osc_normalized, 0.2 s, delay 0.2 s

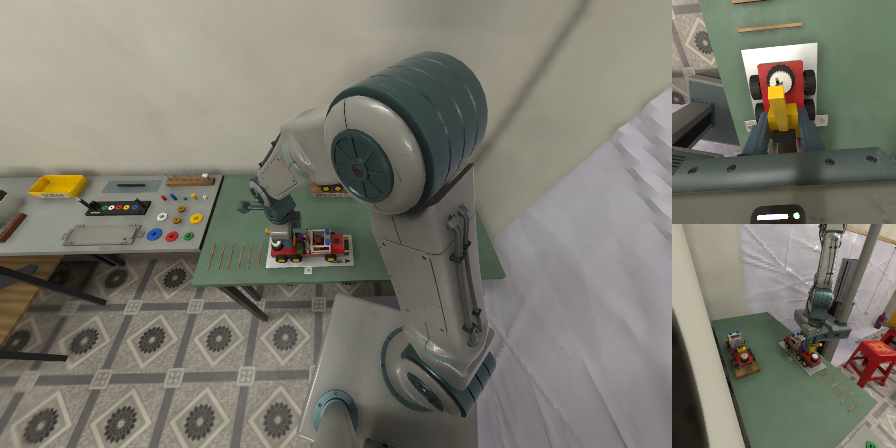R 271 403 87, 0 0 -100, 95 31 0, 31. Base. Camera -9 187 675, 52 14 -84, 28 -96 1

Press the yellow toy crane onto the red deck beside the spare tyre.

[-0.001, 0.000, -0.011, 0.000, 0.000, 0.000, 0.99, 0.000, 0.000, 0.000]
